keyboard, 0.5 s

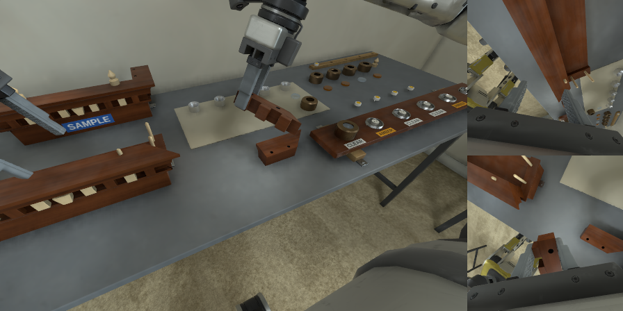R 25 190 330, -33 93 -15, 42 28 86, 39. L -284 200 207, 33 93 16, 18 -22 96, 66. Base. Head -24 46. Camera 1221, 0 72 69, 100 0 0

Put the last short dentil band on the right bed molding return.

R> a59 r11 s23 k16 e10 j17 x10 L> d31 r14 s2 i18 e15 l16
